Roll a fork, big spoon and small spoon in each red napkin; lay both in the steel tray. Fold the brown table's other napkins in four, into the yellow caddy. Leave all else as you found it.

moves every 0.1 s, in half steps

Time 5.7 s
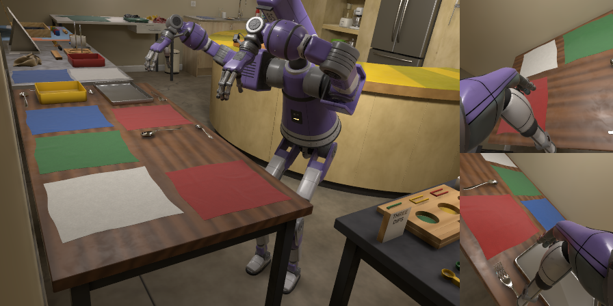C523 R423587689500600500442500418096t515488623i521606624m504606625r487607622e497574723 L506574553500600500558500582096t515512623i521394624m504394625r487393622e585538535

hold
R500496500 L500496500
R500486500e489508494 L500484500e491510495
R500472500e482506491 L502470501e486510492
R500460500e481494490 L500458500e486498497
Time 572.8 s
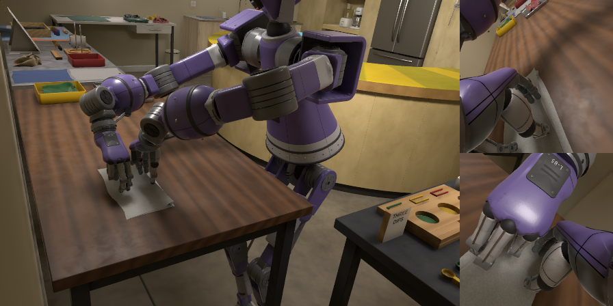C523 R435619473501600501558500418048t515515624i524578626m506578626r490540566e448570557 L452618484500600499558499418048t515484625i524422626m507421625r490459566e523540432

hold
R500506500 L500506500e496498503
R500512500 L500514500e496502503
R500512500 L500514500
R500508500 L500512500
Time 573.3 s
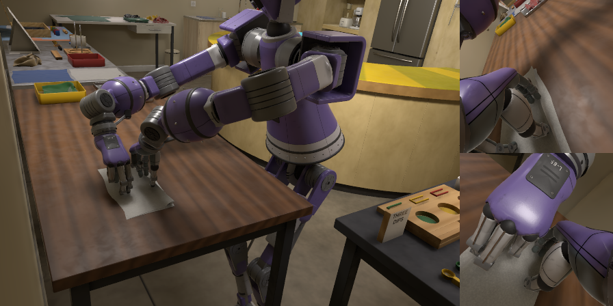C523 R435622473501600501558500418048t515515624i524578626m506578626r490540566e448571557 L452621484500600499558499418048t515484625i524422626m507421625r490459566e523541433

L498506499
hold
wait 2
R500502500 L502502501
R500504500 L502506501
R500508500 L500508500
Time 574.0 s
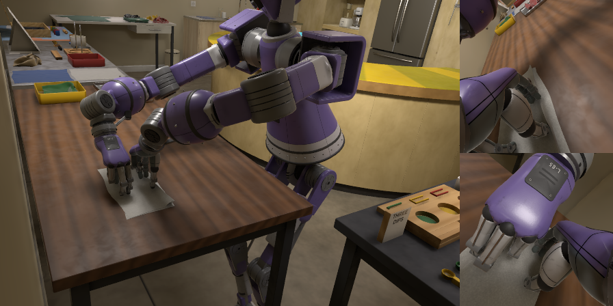C523 R435622473501600501558500418048t515515624i524578626m506578625r490540566e449571557 L452622484500600499558499418048t515484625i524422626m507421625r490459566e523541433

R500508500 L498508499
R500508500 L500508500
Rm500501500 L500510500
R499510502 Lm499500500
Lt501500499i500499500
R499508502m500502501 L501508498
Rt501501501
hold
Li500498500
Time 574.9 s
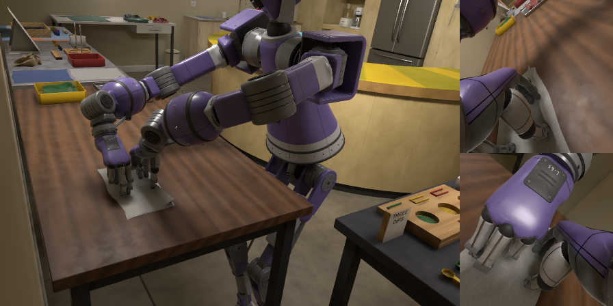C523 R435622473500600500558500418048t515515625i524578625m506578625r490540566e449572557 L452623484500600500558500418048t515485624i524422625m506422625r490459566e523542433

hold
Rm501502501 Lt501499501
Rt501500500 Lm500499501
Rt500506500i500495500m500496501 Lt500495501i500504501m500504501
Rm500495500 Lt500495500m500505500
Ri500495500m500495500 Lt500495500i500505500m500505500
Rt500506500i500495500m500495500 Lt500495500i500506500m500505500
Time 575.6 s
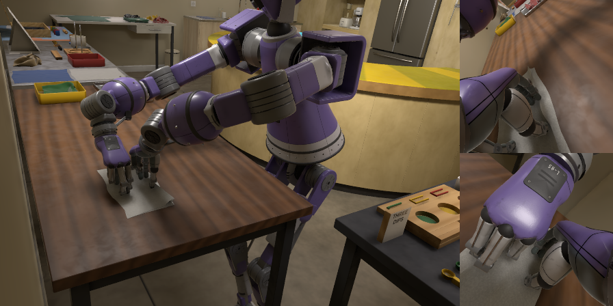C523 R435622473500600500558500418040t515518625i524573625m507574625r490540566e449572557 L452622484499600500558500418041t515481625i524424626m506426625r490459566e523542433

R500508500i500495500m500495500 Lt500495500i500506500m500505500
Rt501506499i500495500m500495500 Li500506500m500505500
Rt501507499i500494500m500495500 Lt500495500i500507500m500505500
Rt501507499i500494500m500495500 Lt500495500i500507500m500505500
Rt500505500i500494500m500495500 L502508496t500494500i500507500m500505500
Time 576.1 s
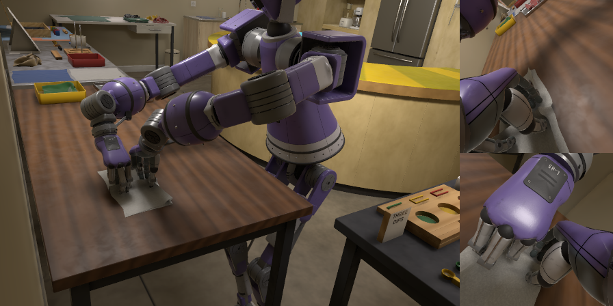C523 R436622473500600500558500418026t515525624i524565626m507567625r490540566e449572556 L452622484500600500558500419028t515476625i524432626m506434625r490459566e523542433

Rt500504500i500494500m500495500 Lt500494500i500507500m500505500
Rt500504500i500494500m500495500 Lt500494500i500507500m500505500
Rt500505500i500494500m500495500 Lt500494500i500508500m500505500
Rt500505500i500494500m500495500 Lt500494499i500508499m500505499
R499510502t500505500i500494500m500495500 Lt500494500i500508499m500505500
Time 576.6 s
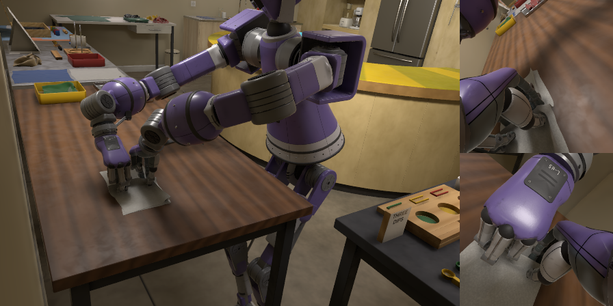C523 R436622473501600500558500418013t515530625i524557626m507559625r490540566e449572557 L452622484500600500558500419011t515467625i524441626m506441625r490459566e523542433

Rt500506499i500493499m500495500 Lt500494500i500508499m500505500
Rt499506500i500493499m500495500 Li500505500m500505500
R496508503t500506500i499493499m500495500 Lt501493499i499500499m500505499
Rt500506500m500495500 Lt501497499m500506499
R497510501t500508499m500494500 Lm500503500
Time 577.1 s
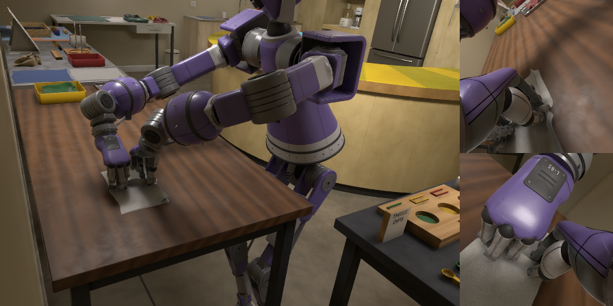C523 R436622473501600500558500418002t515534625i524549625m507552626r490540566e449571556 L452622484500600500558500419004t514464625i524445625m506446626r490459566e523542433

R499510502t500505498m499498499 Lt501492498i499505500m500502499
Rt500510497i499496498m499496498 Lt501487497i499507499m500503498r500500498
Rt501515496i498494498m499494497r500500497 Lt502484495i499508498m500505497r500500497
R497508501t501518495i498493498m499493497 Li499507497
Rr500500497 L501510498t502486495r500500497
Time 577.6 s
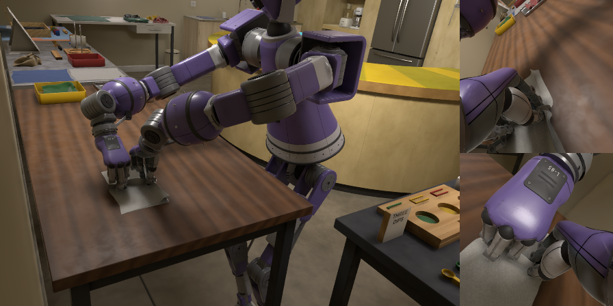C523 R436622473501600500558500418000t515535625i524548625m506551626r490540564e449572557 L452622484500600500558500418000t514462625i524448626m507447625r490459563e523542433

Rr500500497 Lr500500497
hold
Rr500500497 L501508498r500500497
Rr500501497
Lr500499497
